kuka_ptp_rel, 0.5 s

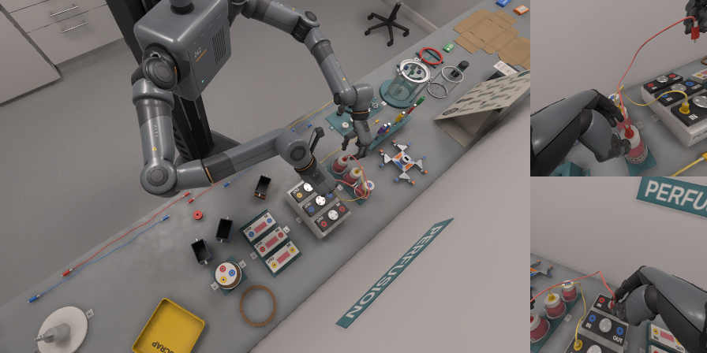R joints 48 65 -47 112 44 -68 91, 658 -193 1034, 17 35 -92, 90 -43 0, 0, tips 17 42 123, 25 62 127, 6 38 117, -14 43 56. L joints 60 39 -60 77 75 -43 24, 705 33 921, -11 -34 -93, -90 44 -6, 33, tips 17 -22 123, 26 -71 124, 6 -72 124, -13 -40 66. Torso joints 665. Base. Camera 580 -574 1780, -13 38 -92, 89 45 6

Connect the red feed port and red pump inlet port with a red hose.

R: PTP_REL {A1 7.21, A2 -11.44, A3 -4.83, A4 -23.80, A5 1.41, A6 9.15, A7 -8.62}
L: PTP_REL {A1 6.18, A2 -0.73, A3 3.44, A4 -7.54, A5 7.70, A6 -6.86, A7 -6.75}
L: GRIP(32.5)
